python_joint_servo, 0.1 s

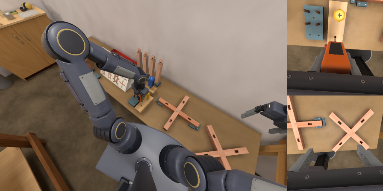R joints -23 -3 -41 101 -21 76 1, 340 -399 423, 0 0 -100, -26 -97 0, 100. L joints 8 22 16 126 -40 43 23, 351 189 247, 0 0 -100, -28 -96 0, 42. Torso joints 578. Base. Camera 34 27 856, 47 20 -86, 40 -92 0
right.servo_j([-0.396, -0.045, -0.723, 1.755, -0.375, 1.319, 0.011])
right.gripper.move(0.100)
left.servo_j([0.133, 0.379, 0.280, 2.200, -0.690, 0.748, 0.395])
left.gripper.move(0.042)
torso.move(0.578)
base.move(0.000, 0.000, 0.000)

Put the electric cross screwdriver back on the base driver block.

right.servo_j([-0.396, -0.047, -0.722, 1.757, -0.377, 1.318, 0.012])
left.servo_j([0.128, 0.388, 0.273, 2.204, -0.702, 0.737, 0.408])
left.gripper.move(0.032)
